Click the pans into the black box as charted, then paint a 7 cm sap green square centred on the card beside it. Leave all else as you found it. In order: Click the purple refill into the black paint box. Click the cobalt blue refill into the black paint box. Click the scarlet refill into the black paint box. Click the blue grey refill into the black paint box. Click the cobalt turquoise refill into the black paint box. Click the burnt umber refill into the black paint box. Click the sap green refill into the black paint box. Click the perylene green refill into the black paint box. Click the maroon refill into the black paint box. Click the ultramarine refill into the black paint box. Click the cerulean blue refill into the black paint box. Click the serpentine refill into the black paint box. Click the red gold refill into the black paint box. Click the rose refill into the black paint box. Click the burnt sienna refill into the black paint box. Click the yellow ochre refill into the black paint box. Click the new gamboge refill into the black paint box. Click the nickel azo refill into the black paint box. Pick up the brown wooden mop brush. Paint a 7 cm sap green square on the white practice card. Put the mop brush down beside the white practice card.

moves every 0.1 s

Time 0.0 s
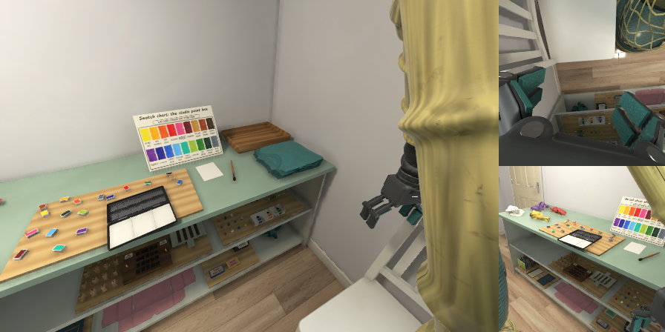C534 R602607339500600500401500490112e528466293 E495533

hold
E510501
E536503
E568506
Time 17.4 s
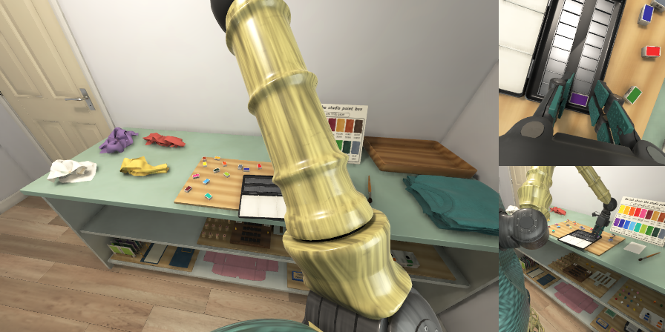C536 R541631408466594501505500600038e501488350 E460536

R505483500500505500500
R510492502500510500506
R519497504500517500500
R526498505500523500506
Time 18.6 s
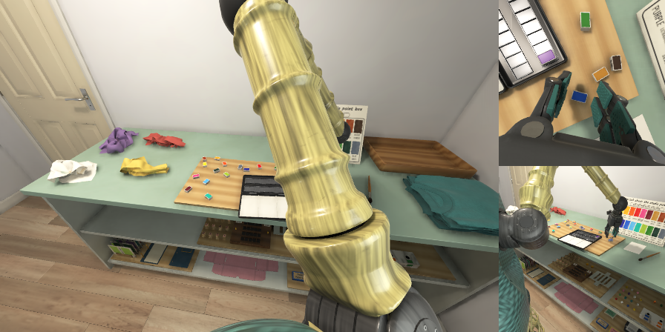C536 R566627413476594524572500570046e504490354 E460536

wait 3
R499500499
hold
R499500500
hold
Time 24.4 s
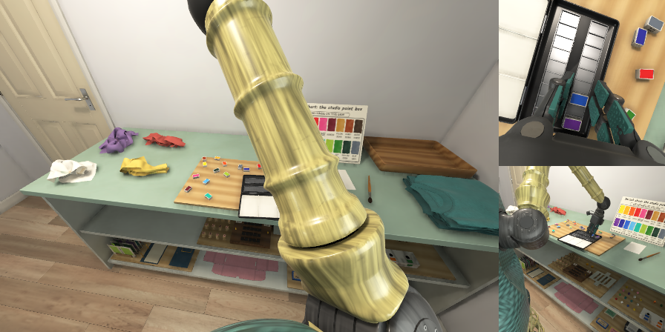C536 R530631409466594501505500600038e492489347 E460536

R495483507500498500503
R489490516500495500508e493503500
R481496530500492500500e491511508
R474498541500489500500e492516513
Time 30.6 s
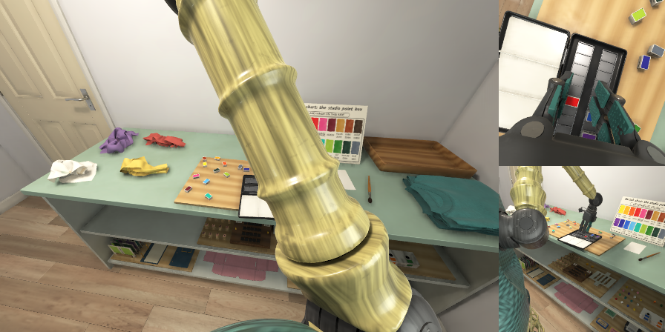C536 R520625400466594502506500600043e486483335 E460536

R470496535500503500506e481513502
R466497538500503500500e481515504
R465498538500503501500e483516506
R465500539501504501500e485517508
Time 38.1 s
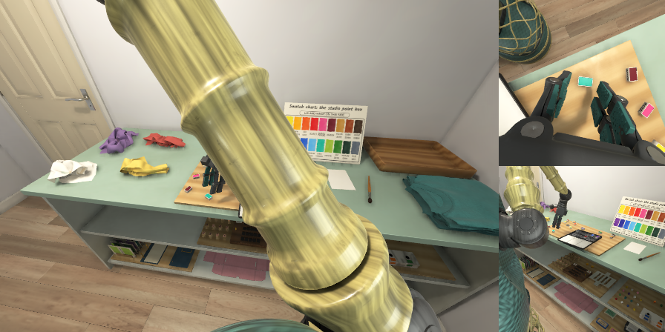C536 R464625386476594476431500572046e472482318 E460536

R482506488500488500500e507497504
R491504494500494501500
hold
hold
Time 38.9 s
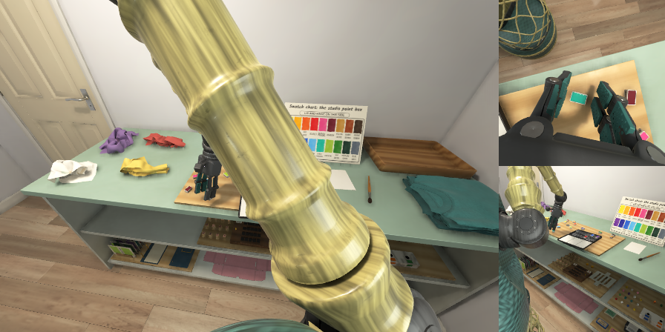C536 R459630383478594474423500564046e474483321 E460536

R500509500
R500504499
hold
R500500500
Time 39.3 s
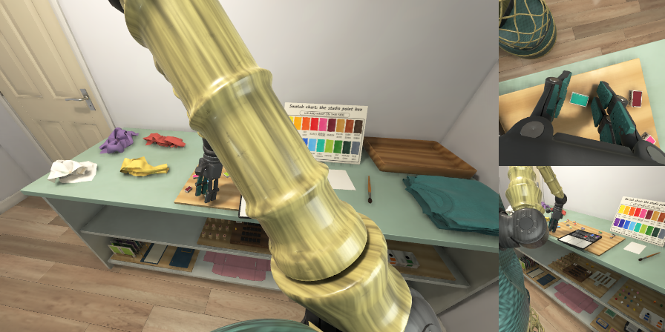C536 R459633383478594474423500564046e473484323 E460536

R500500500500500500472
hold
hold
hold
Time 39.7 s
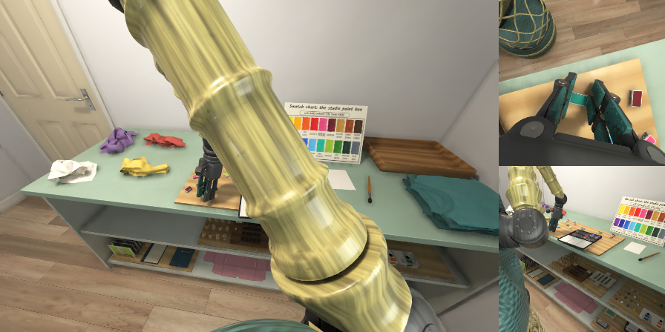C536 R459633383478594474423500564029e473484323 E460536

hold
hold
R500487500
R501477500
R508479503500504500500e504492489
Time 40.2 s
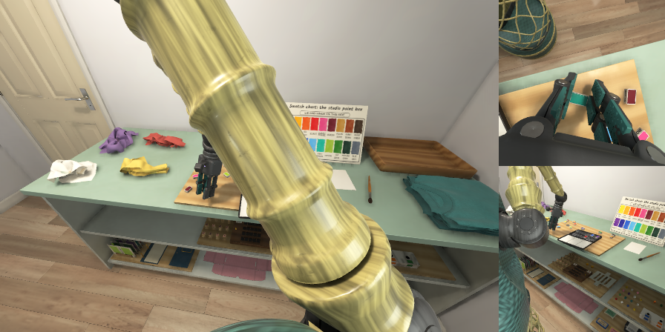C536 R459628383478594474423500564029e474481320 E460536

R517489507500508500500
R531495514500513500500
R543495519500518500500
R548496520500521500500e521495515
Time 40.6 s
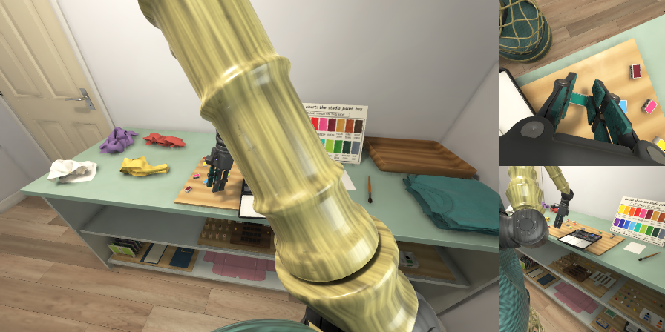C536 R472624388473594479437500577029e481478322 E460536

R548497520500521500500e518497514
R547499521500521499500e518499515
R548500521500521499500e519499516
R549500521500521499500e519500516
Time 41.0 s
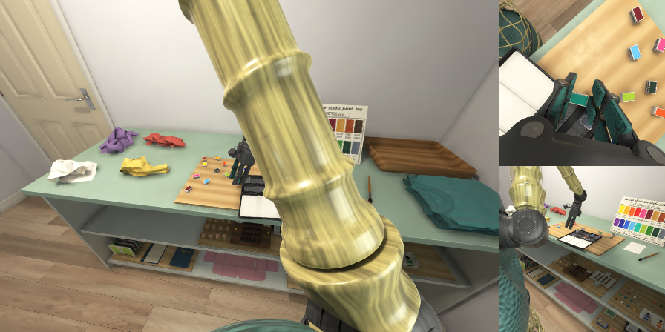C536 R493623398468594488465500593029e490477329 E460536

R548501520500521500500e519501517
R547503520501520500500
R545504520501519499500
R536505516500516499500
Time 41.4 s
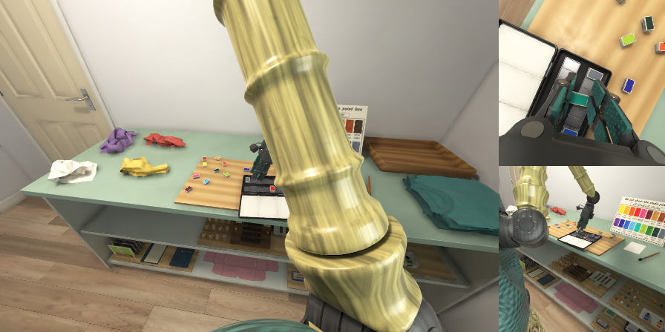C536 R511624405465594497491500600029e500478337 E460536

R523506510500511499500
R510504504
hold
R500499499
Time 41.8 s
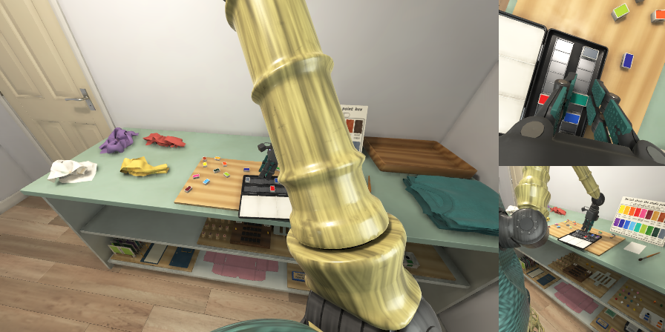C536 R520626409466594501504500600029e502479341 E460536

hold
R500500500
R499505500e499504503
R499510499e500505506
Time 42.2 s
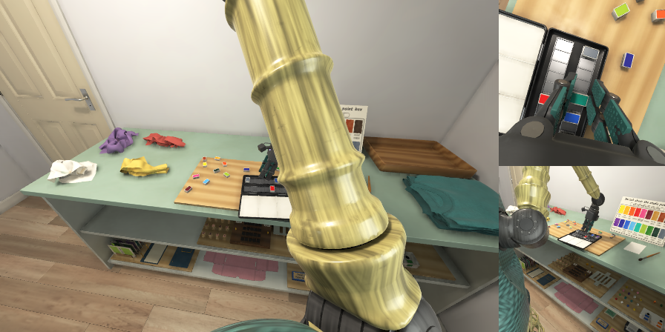C536 R520627409466594501504500600029e502480341 E460536

R499511499500501500500e502505507
R500510499e502504507
R500511499e502505508
R500511500e503505508
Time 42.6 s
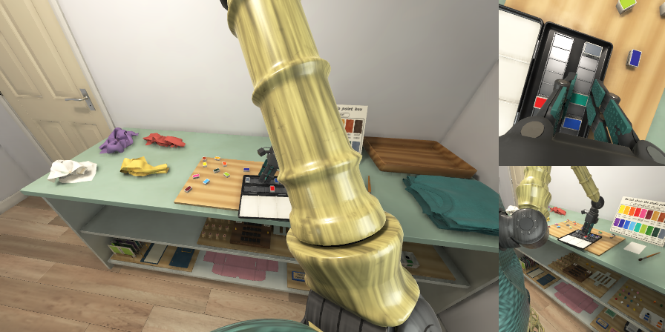C536 R520631409466594502505500600029e503482344 E460536

R500508500e502504506
R500508500e502504505
Re502504504
hold
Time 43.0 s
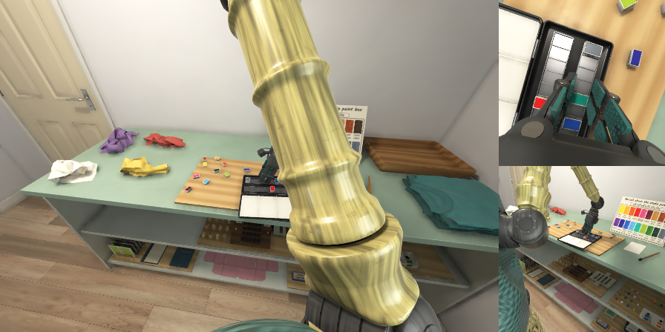C536 R520632410466594502505500600029e503482345 E460536

hold
R500505500
R500502500500500501510
R500501500500500501509
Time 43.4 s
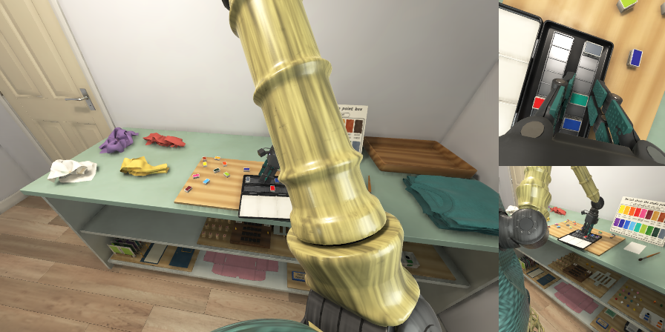C536 R520632409466594502505500600039e503482344 E460536

hold
hold
R500497500
R500489500
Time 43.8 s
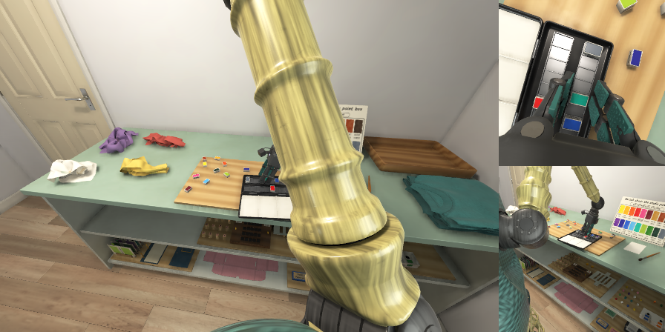C536 R520631409465594502505500600038e504482344 E460536

R501481500500499499500
R506483502500495499500
R511489506500489500504e506500504
R521495513500481500500e515505514
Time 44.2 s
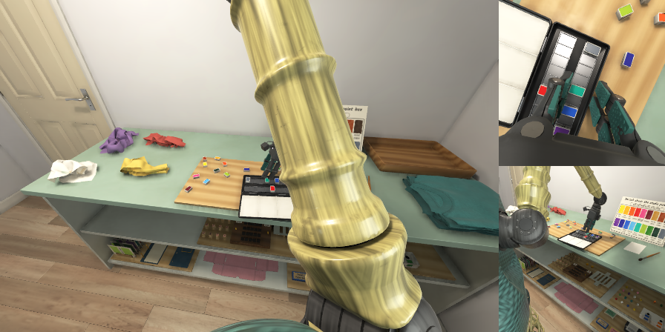C536 R524625411466594498493500600042e504480342 E460536

R528496518500475500504e523508521
R531497519500473500500e526510523
R532497519500472500500
R532499518500472499500
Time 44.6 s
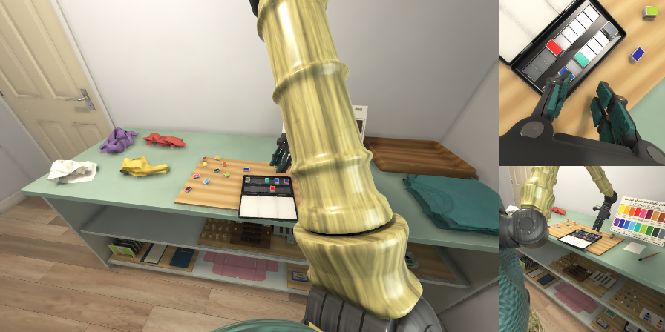C536 R538624420470594484453500588045e515484351 E460536

R532500519500472499500
R532501519500473500500
R532501519500473500500
R533503519500472499500e517517518
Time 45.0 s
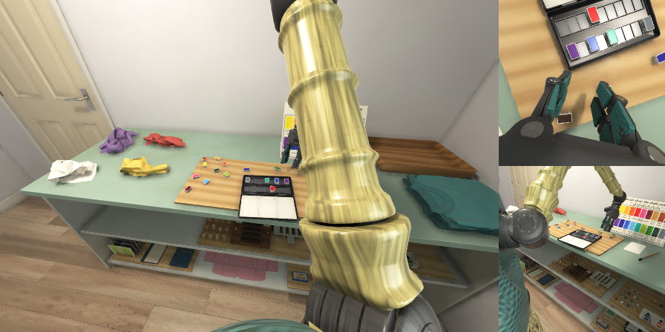C536 R552624428479594473421499561045e526489360 E460536

R531504518500473499500e515517518
R524505515500479499500e513514514
R516505510501487500500e509509509
R508503504501494500500e504505505
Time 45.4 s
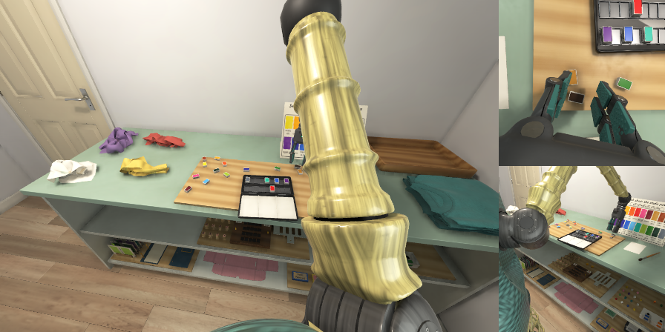C536 R561626434486594468407499538045e532496366 E460536

R502501500500498499500e500501501
Re499500500
hold
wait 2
R499498499
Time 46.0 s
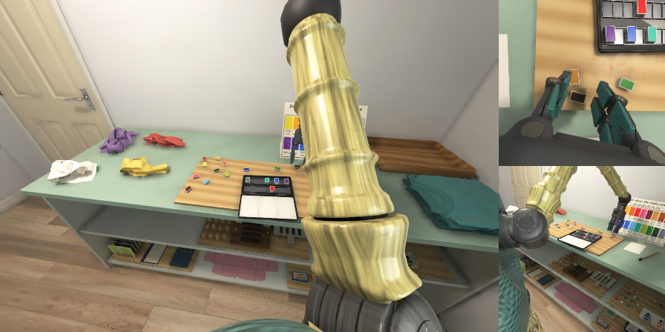C536 R562627434488594468407500536045e532496367 E460536

hold
R499499499
hold
hold
hold
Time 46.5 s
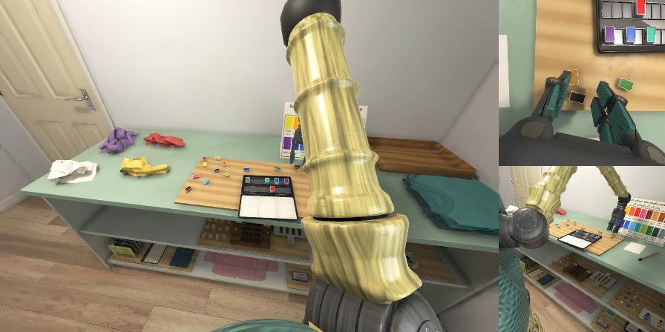C536 R562627434488594468407500536045e532496367 E460536

R500506500
R501513501
R501514501
R500509500
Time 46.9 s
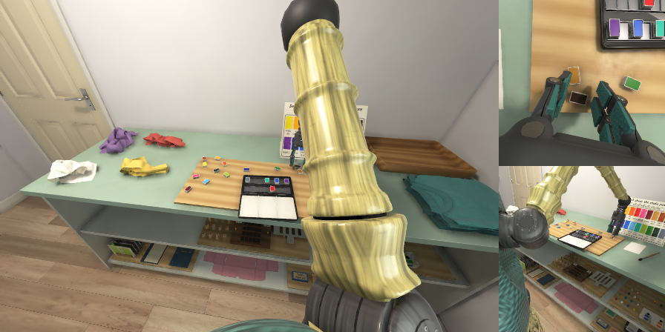C536 R562632434488594468407500536045e533498368 E460536

R500504499
hold
hold
R499499499500500500473
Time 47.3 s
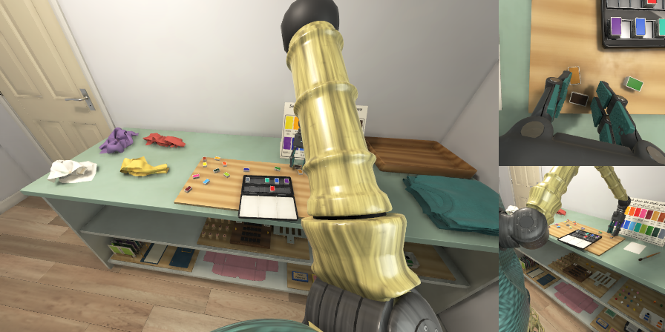C536 R562632435488594468407500536045e533499369 E460536

R499499499
hold
hold
hold
hold
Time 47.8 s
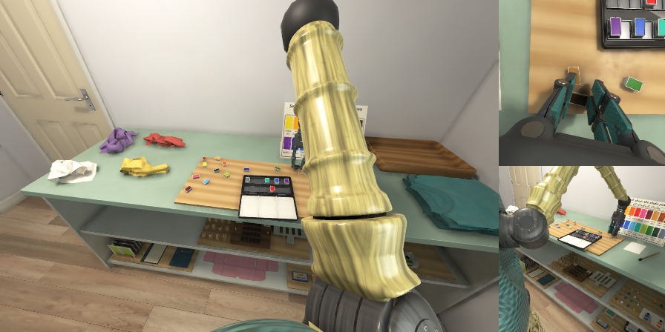C536 R562632434488594468407500536029e533499369 E460536

hold
R500487499
R498476499
R490478494501504500500
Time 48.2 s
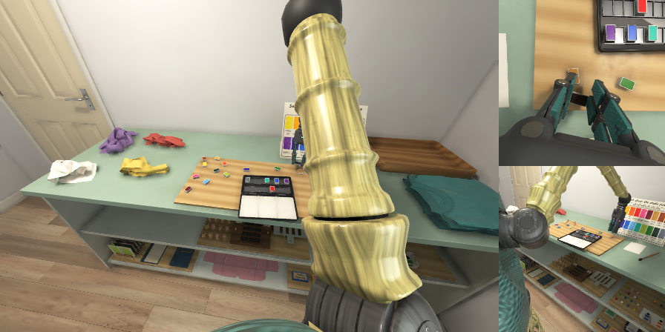C536 R562628434488594468407500536029e533496367 E460536

R480487488500510500500
R467494480499518500500e476486484
R455495474500525500500e469482478
R449495470500527500500e468480474
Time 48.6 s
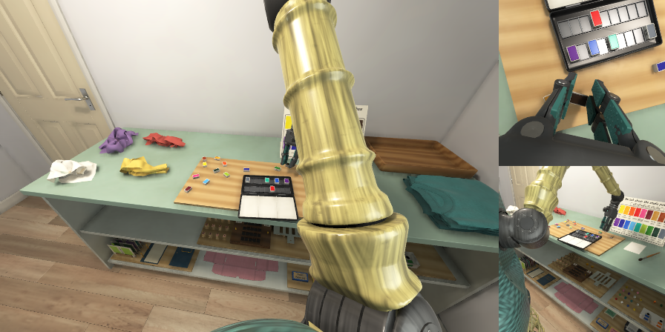C536 R548624426480594473419500559029e523489359 E460536

R448495469500528501500e468481472
R449498470500528501500e468483471
R448500471500528501500e467484469
R448500470500528501500e467486468
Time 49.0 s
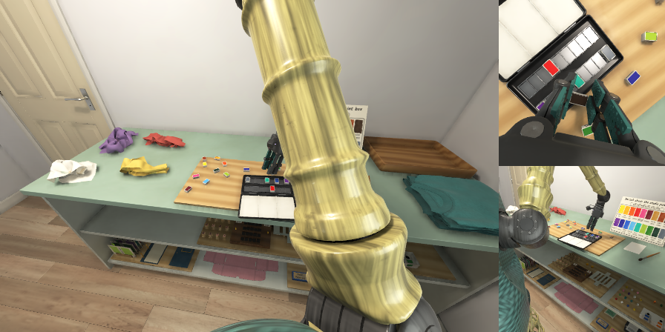C536 R523623412470594485456500590029e508481346 E460536

R449500470500528501500e467487467
R449501470500528501500e466489466
R451504472499527501500e466492466
R462506478500521501500e473496474
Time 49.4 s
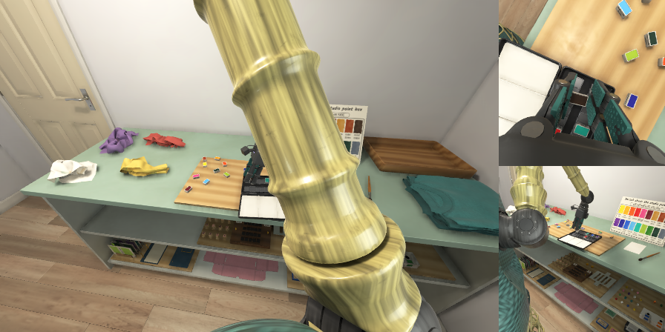C536 R504624401466594497491500600029e493477331 E460536

R475505485500514501500e483498483
R488503493500507501500
hold
hold
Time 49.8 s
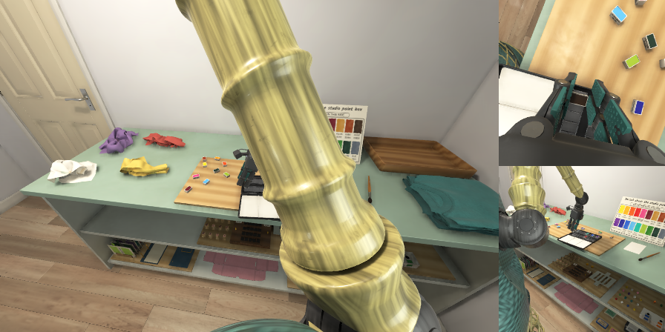C536 R497626397466594502505500600029e488477327 E460536

hold
R500505499
R500511500500501500500
R500512501
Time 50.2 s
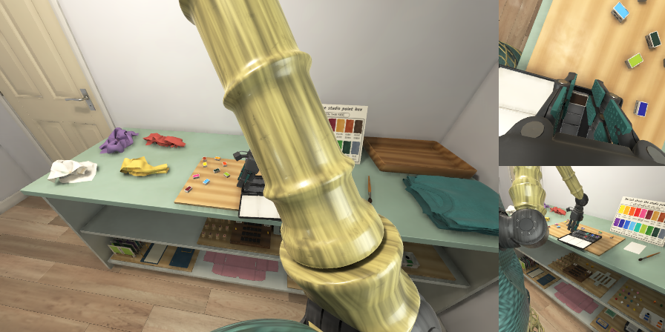C536 R497628397466594502505500600029e489478329 E460536

R500510500
R500510499
R500511499
R499509500
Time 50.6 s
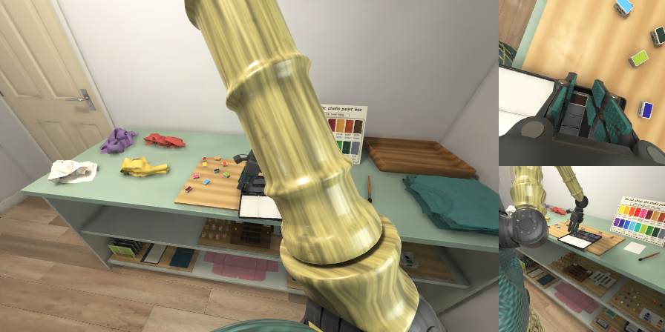C536 R497631397466594502505499600029e490479332 E460536

R499509499
hold
hold
R499505500
R499502500499500500510
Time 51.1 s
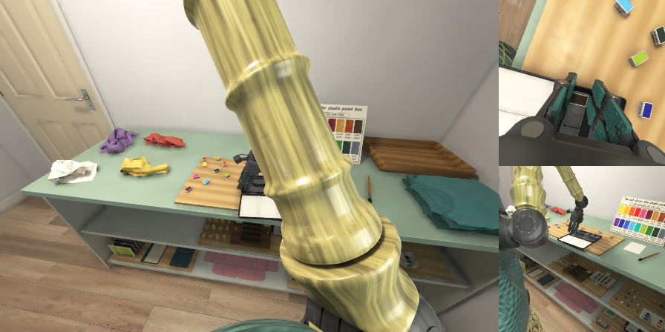C536 R497631397466594502505499600029e489479332 E460536

R499501500499500500509
R499501499500500501500
R500499499
R500497499
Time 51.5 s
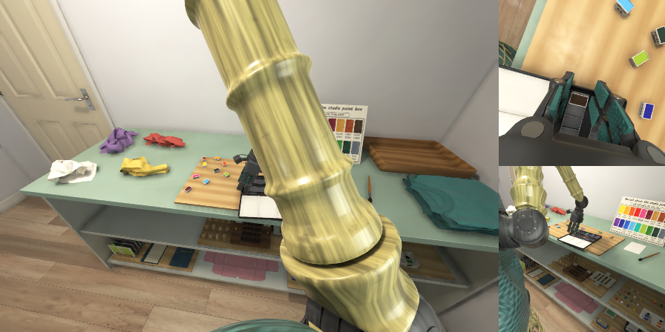C536 R497631397466594502505500600038e490479331 E460536

R500489499e495497491
R501481500500499500500
R505483504500495500500
R511490510500490500504
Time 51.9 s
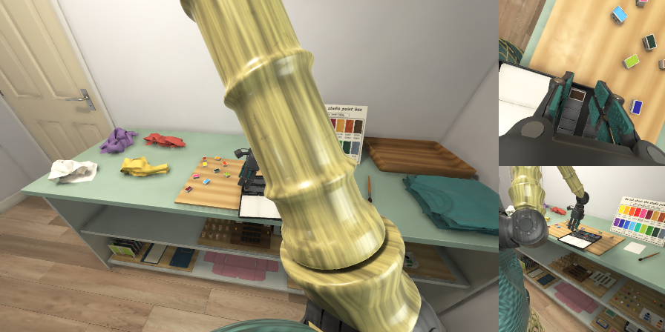C536 R499625398466594500500499600038e490477328 E460536

R520495518500483500500
R527496524500477499506
R530497525499475499500e521510529
R530498525499474500500e521512530
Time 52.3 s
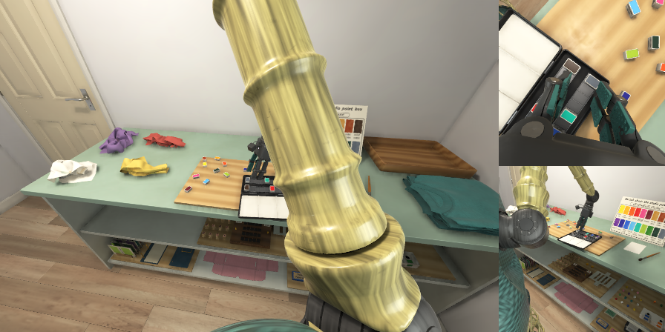C536 R508623407467594490471500596045e498479338 E460536

R530500526500474500500e522512529
R531500526501475500500e522513527
R530501526500475499500e521514526
R530502526500474499500e521515525
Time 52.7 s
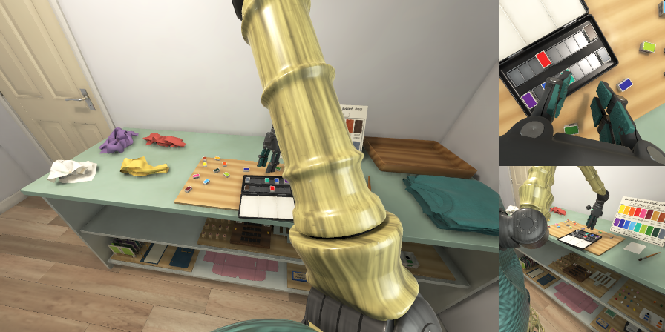C536 R523624420475594477433500574045e508485350 E460536

R530504526501474500500e519516524
R529505525501476500500e518517523
R523505520500481499500
R515506513500487499500
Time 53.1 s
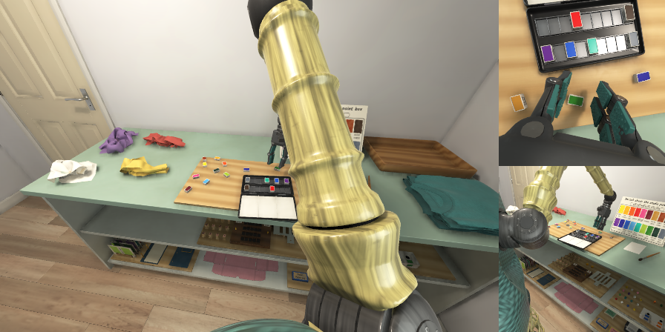C536 R534626429483594470413500550045e516492360 E460536

R506504505
hold
hold
hold
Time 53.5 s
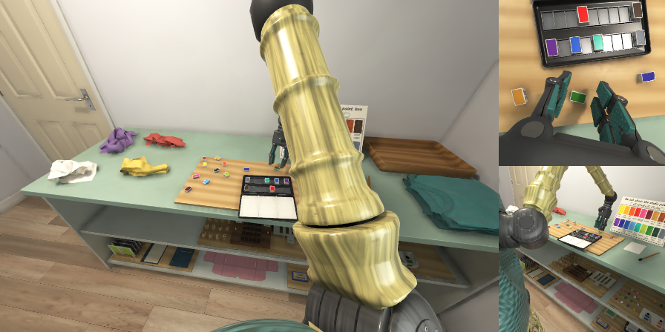C536 R536627431484594469411500546045e517493362 E460536

R500507500500499500500
R500513500
R500513500
R500509500
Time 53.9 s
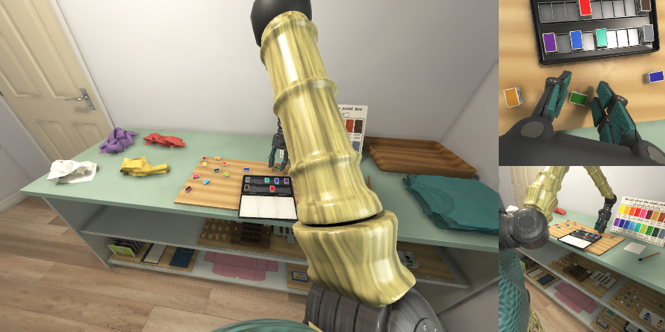C536 R536632431485594469411500545045e517495363 E460536

R500504499
hold
hold
R499499500500500500473
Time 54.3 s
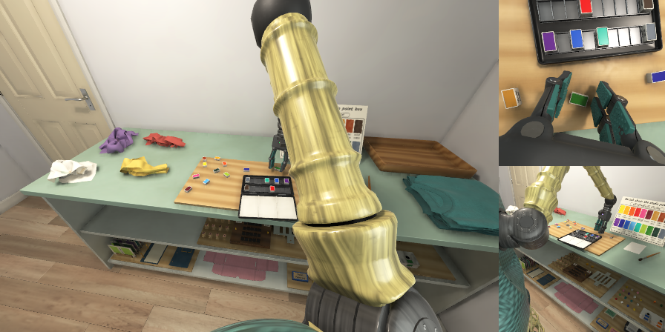C536 R536632431485594469411500545045e517496364 E460536

hold
hold
hold
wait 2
R500487499
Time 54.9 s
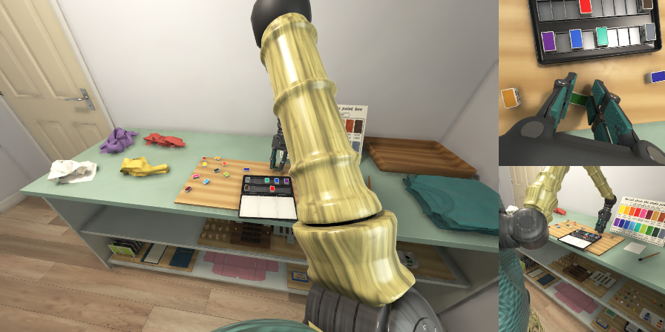C536 R536632431485594469411500545029e517496364 E460536

R499476499500501500500
R496479496501505500500
R491490492500510500500
R485496488500517500500
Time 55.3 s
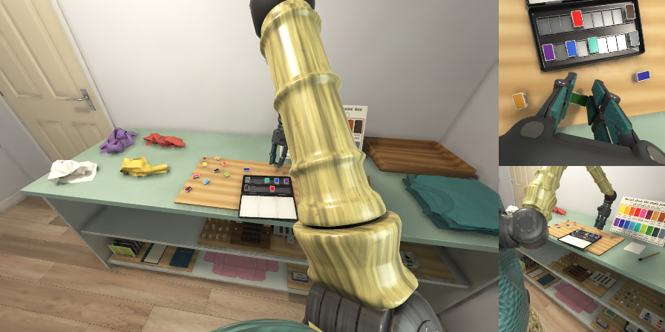C536 R534625429482594471415500552029e516491360 E460536

R480496485500522500500e484490485
R478496483500525500500
R477497483500526500500
R478498484500526501500
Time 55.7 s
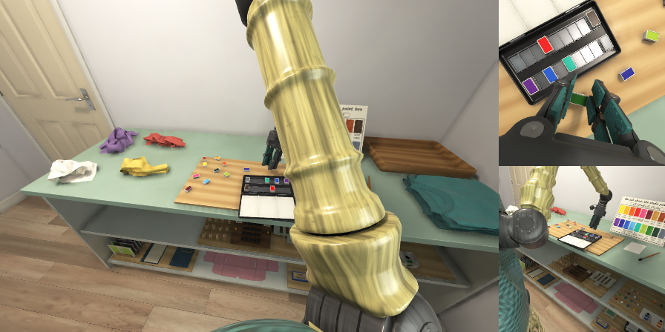C536 R525624422474594480439500579029e509486352 E460536

R479499484500525501500
R479500483500525501500e481491482
R479500483500526500500e479492480
R479501484500526500500e480492480
